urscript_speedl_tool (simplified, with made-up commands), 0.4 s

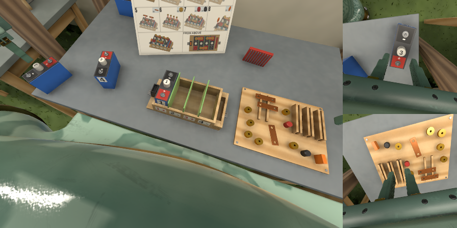R 450 325 113, 0 100 0, -95 0 31, 22. L -508 350 364, 1 100 0, -79 1 62, 45. Base. Head 19 68. Camera 498, 0 92 38, 100 0 0

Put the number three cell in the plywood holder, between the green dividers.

right: speedl(in_tool([0.000, 0.000, 0.000, 0.00, 0.00, 0.00]), a=5)
right: rq_move(204)
left: speedl(in_tool([0.002, 0.005, 0.015, 0.00, 0.00, 0.00]), a=5)
left: rq_move(150)
set_base([0.000, 0.000, 0.000])
set_head([0.00, 0.00])
